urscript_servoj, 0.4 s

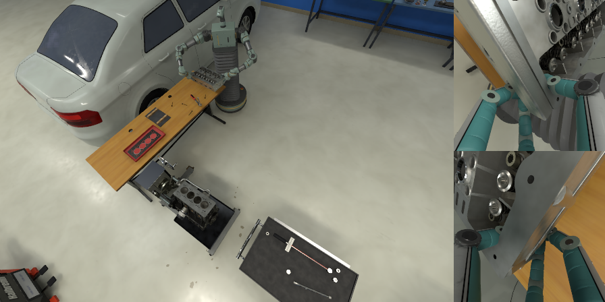R joints 76 66 -101 79 152 -112 84, 358 -432 876, -50 35 -79, 60 -52 -61, 25, tips 0 -27 143, 13 13 150, 5 14 142. L joints 71 24 -94 87 137 -68 121, 426 -46 883, -39 -61 -69, -39 -57 72, 24, tips 0 25 144, -1 -15 143, -11 -16 142. Torso joints 412. Base. Camera 2406 183 2515, -49 -8 -87, -2 100 -9
servoj([1.3309, 1.1484, -1.7650, 1.3718, 2.6543, -1.9494, 1.4653]) # right
rq_move(211) # right
set_thumb([0.000, -0.027, 0.143]) # right
set_index([0.013, 0.013, 0.150]) # right
set_middle([0.005, 0.014, 0.142]) # right
servoj([1.2327, 0.4176, -1.6337, 1.5126, 2.3832, -1.1788, 2.1123]) # left
rq_move(213) # left
set_thumb([0.000, 0.025, 0.144]) # left
set_index([-0.001, -0.015, 0.143]) # left
set_middle([-0.011, -0.016, 0.142]) # left
set_torso([0.412])
set_base([0.000, 0.000, 0.0000])

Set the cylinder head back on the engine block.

servoj([1.4887, 1.1961, -1.7886, 1.4455, 2.7789, -2.1218, 1.6202]) # right
rq_move(191) # right
set_thumb([0.000, -0.011, 0.135]) # right
set_index([-0.030, -0.017, 0.106]) # right
set_middle([0.027, -0.016, 0.110]) # right
servoj([1.3084, 0.4923, -1.5956, 1.6370, 2.4059, -1.1667, 2.1580]) # left
rq_move(240) # left
set_thumb([0.000, -0.001, 0.129]) # left
set_index([-0.027, 0.016, 0.111]) # left
set_middle([0.011, 0.007, 0.122]) # left
set_torso([0.413])
